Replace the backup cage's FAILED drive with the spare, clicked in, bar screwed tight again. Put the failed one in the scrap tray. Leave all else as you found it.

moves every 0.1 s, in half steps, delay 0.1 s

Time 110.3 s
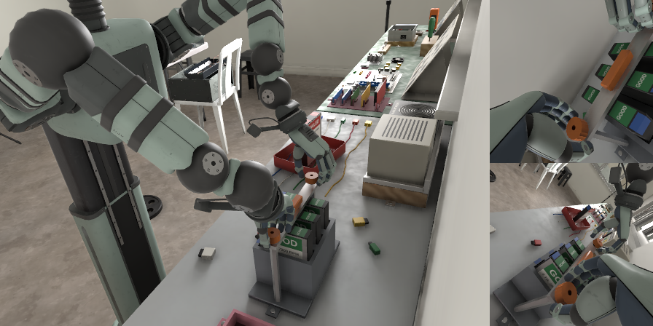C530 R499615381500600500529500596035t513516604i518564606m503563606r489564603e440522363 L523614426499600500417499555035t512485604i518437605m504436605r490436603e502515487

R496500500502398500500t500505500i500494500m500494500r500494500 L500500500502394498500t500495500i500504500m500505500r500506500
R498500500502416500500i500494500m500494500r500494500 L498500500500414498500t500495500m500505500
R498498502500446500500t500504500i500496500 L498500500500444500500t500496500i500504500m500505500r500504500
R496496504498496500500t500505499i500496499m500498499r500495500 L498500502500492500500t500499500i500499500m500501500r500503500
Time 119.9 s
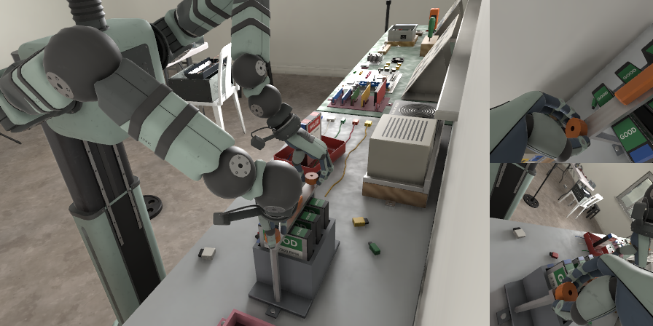C530 R498615381499600500518500598023t512520604i518555605m503557605r489550602e440523363 L523615426499600501410499543022t513478604i518443605m503443605r490448602e500514483

R499496506498596500500i500497499 L498498504498598500500t500490497
R498496504498600498500t502506499m500499500 L498498504498602500500t500491498
R500496504498604498500t503507499 L498498502496606500500t500490497i500508498e524534554
R500498504498608500500t503508499m500498500 L498498502496610500500t500485496i500511497m500504499
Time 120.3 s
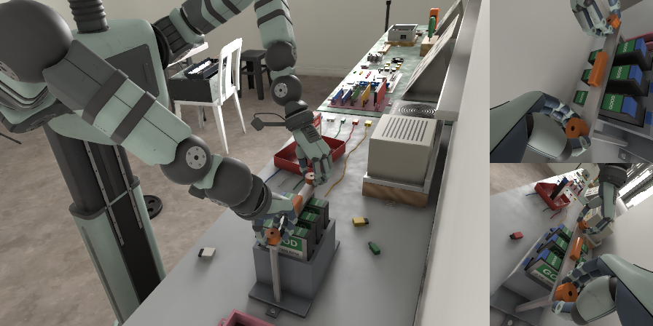C530 R499615381500600500580500559023t512520604i518555605m503557605r489550602e432515360 L523615426500600501464499593022t513478604i518443605m503443605r490448602e506517500

R500498504500604500500i499496499m501497499 L500498502498608500500t501483495m501505499
R500498502500598500500t503506499e531482543 L500498502498600500500t501482495i499512497m501506499r500501500
R500498502498594500500t503504499i499496499 L500498500498596500500
R500498502498594500500t502503499i500496499m500497499 L500498500500594500500t501483495
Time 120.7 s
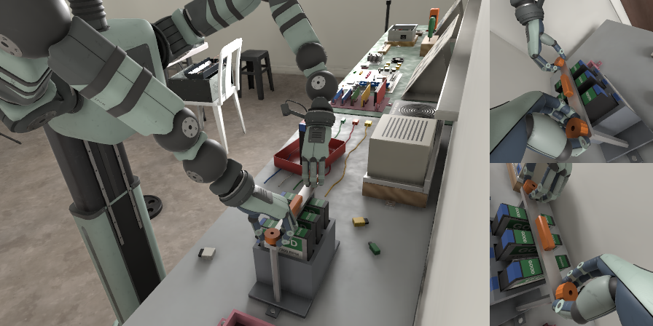C530 R499615382500600501599501486023t513521605i518556606m503558606r489550602e437510369 L523615426500600500541500591022t513478604i518444605m504443605r490448602e507523494

R500498502498596500500 L500498502500596500500t500485496i499510497m500505498
R500498500498600502500m500496499 L500500500500600500500t500488497i499509498m500504498
R500498500498602502500m500497499 L500500500500600498500t500492498i500506498m500503498
R498498502498578500500t500501500i500499500m500499500 L498500500500576498500t500497500i500502500m500501500
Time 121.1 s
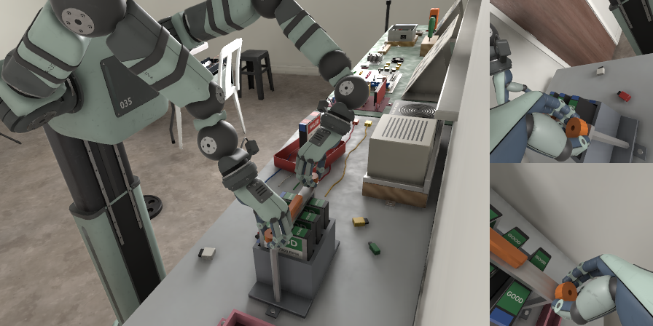C530 R500615381500600501571501429023t514521604i518556606m503558606r489550602e447511384 L523615427499600500588500547022t513478604i518443606m504443605r490449602e507529482

R498498502498544500500t499500500i500501500m500501500 L498500500500540500500t500501500i500501500m500501500
R496498502498492500500t500499500m500501500r500501500 L496500500500490500500i499500500m500500501r500499500
R496498504500446500500i500501500m500502500r500502500e478486462 L496500500502446500500t500501500i500500499r500498500
R496500504502418500500t500499500i500501500 L496498500502418498500t500501500i500499500m500499500
